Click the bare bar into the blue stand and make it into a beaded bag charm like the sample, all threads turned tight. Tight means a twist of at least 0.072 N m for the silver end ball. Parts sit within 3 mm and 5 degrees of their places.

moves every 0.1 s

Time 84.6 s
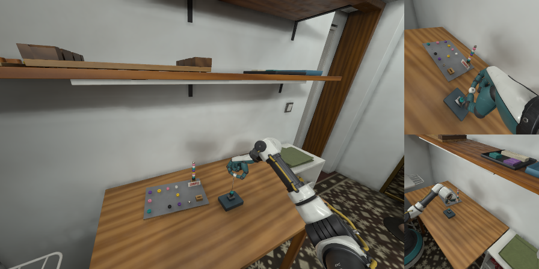C524 R543619384482597482427500569005t518532606i518560608m507544568r490541560l479540554e589600305

R499498499
R499495499
hold
hold
hold
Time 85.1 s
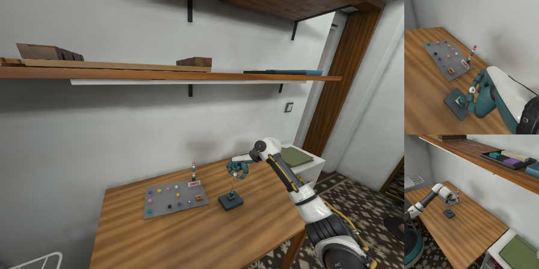C524 R543618384482597481427500569005t518532606i518560608m507544568r490541560l479540554e589600305

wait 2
R500499499
R500501499
R499502498
R499502498
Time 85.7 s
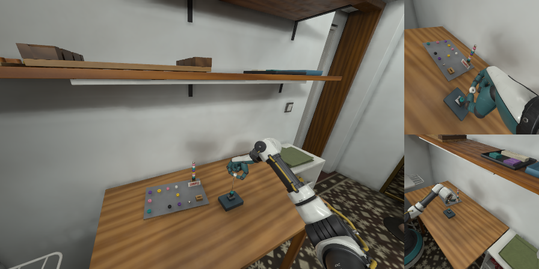C524 R543619384482597481427500569005t518532606i518560608m507544568r490541560l479540554e589601305

hold
hold
R500505499
R500514499
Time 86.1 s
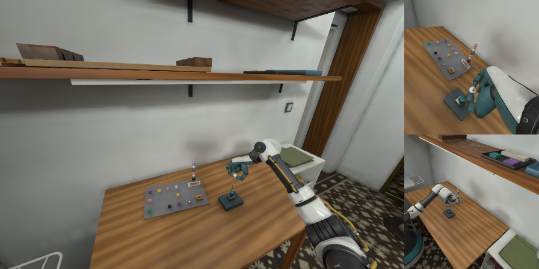C524 R543620384482597481427500569005t518532606i518559608m507544568r490541560l479540554e589601305

R499525498t500502500i500497499
R499532498i500498499
R499536498
R500529499t500502499i500497499
